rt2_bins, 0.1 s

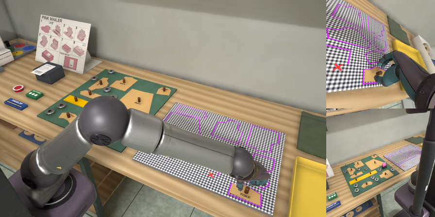R 367 -541 49, 0 1 -100, 90 -44 0, 31, tips 15 24 124, 24 69 125, 6 70 125, -10 39 64, -21 39 57. Base. Camera -182 -523 746, 70 36 -61, 45 -89 -1

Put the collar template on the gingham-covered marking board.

0 135 146 141 128 128 122 172 128 128 128 128 128 128 128 128 128 128 128 128 128 128 129 128 128 128
